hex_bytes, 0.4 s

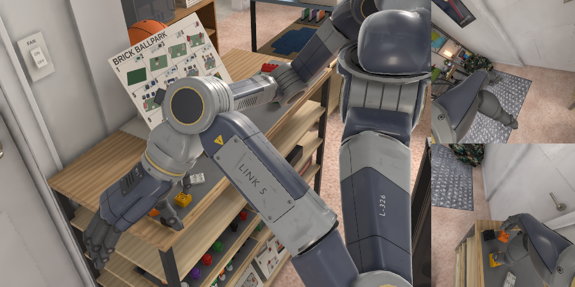R -167 679 706, 0 100 0, -94 0 -34, 57, tips 15 11 124, 24 83 125, 7 83 125, -10 40 66, -21 39 59. L -154 460 394, 0 100 0, 95 0 31, 96, tips 15 12 123, 21 -106 124, 4 -106 125, -13 -107 122, -28 -104 102. Base. Camera 755, -5 60 80, 100 9 0

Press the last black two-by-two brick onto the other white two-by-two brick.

8668698187FA7F549E680800800800800800800800800800800800800800800800800800800800800800000800800800800800800800800800800800800800800800800800800
